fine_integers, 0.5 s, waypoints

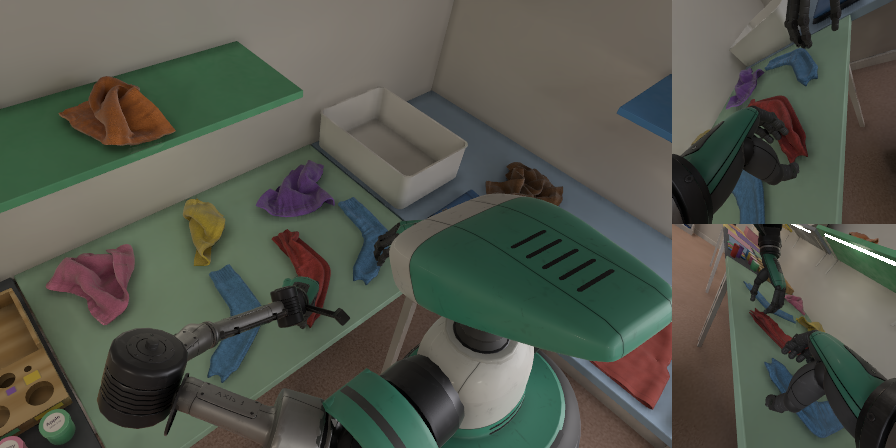R 380 -243 74, 16 28 -95, 50 80 32, 71, tips 15 4 124, 21 89 125, 4 89 125, -13 90 122, -27 91 108. L 414 7 48, 5 -6 -100, -60 79 -8, 48, tips 15 -16 124, 21 -78 125, 4 -78 125, -12 -79 122, -27 -81 109. Base. Camera -58 438 1015, 48 -50 -72, -65 -76 9
38041,-24277,7437,8355,29076,4794,7072,1529,361,12407,2103,8926,12509,397,8940,12496,-1283,9018,12172,-2712,9132,10845,41402,682,4828,-9956,29509,-1156,4764,1486,-1556,12447,2108,-7840,12535,415,-7802,12540,-1221,-7873,12163,-2748,-8099,10908,0,0,0

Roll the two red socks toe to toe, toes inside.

38080,-24216,7447,8340,29121,4770,7102,1515,331,12410,2107,8944,12511,395,8959,12494,-1289,9036,12173,-2736,9154,10851,41616,421,2713,-9984,29500,-1139,4809,1501,-1534,12448,2135,-7871,12535,412,-7774,12541,-1224,-7853,12160,-2742,-8071,10910,-1,-15,-3
